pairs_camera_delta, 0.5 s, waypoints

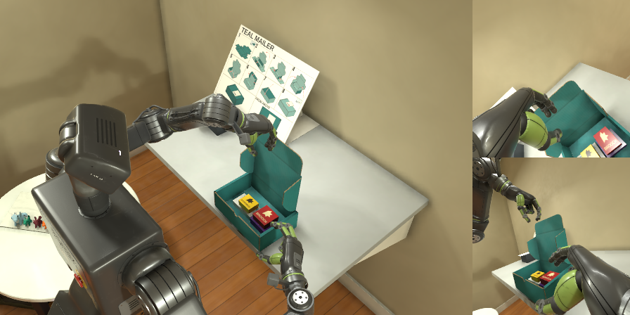R 89 230 1374, -57 -18 80, 50 -85 17, 75, tips 15 2 124, 24 91 125, 6 92 125, -9 40 66, -22 39 59. L 72 -25 1390, 12 65 75, -86 45 -25, 29, tips 15 -25 124, 24 -69 126, 6 -69 126, -10 -41 66, -21 -39 60. Base. Camera 2047, -1 -71 -70

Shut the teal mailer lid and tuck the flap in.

R: position x=-26 y=-11 z=+12 rotation rx=-1.0 ry=-7.9 rz=+19.6 grip=+1 thumb thumb_x=+0 thumb_y=+0 thumb_z=+0 index index_x=+0 index_y=+0 index_z=+1 middle middle_x=+0 middle_y=+0 middle_z=+0 ring ring_x=+0 ring_y=+0 ring_z=+0 little little_x=+0 little_y=+0 little_z=+0 | L: position x=+53 y=-38 z=+18 rotation rx=+0.0 ry=+0.3 rz=-0.1 grip=+1 thumb thumb_x=+0 thumb_y=+0 thumb_z=+0 index index_x=+0 index_y=+0 index_z=+0 middle middle_x=+0 middle_y=-1 middle_z=+0 ring ring_x=+0 ring_y=+0 ring_z=+0 little little_x=+0 little_y=+0 little_z=+1 | base forward=+0 left=+0 turn_left=+0.0
